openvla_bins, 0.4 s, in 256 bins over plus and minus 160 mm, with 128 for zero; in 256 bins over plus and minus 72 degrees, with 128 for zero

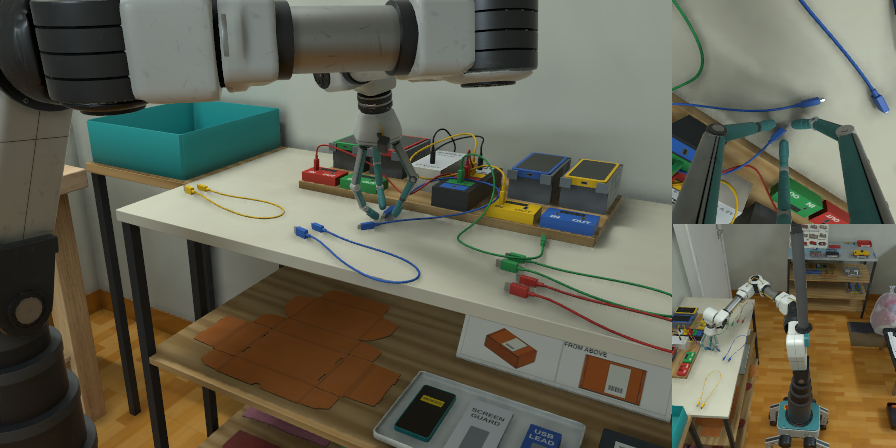R 92 -27 1121, 11 85 52, -89 -14 43, 29, tips 0 -21 199, 17 10 199, -19 11 200. Base. Camera 403, 0 -93 -36

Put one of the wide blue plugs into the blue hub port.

128 101 118 128 128 128 44 128 128 128 129 129 128 128 128 128 128 128 128
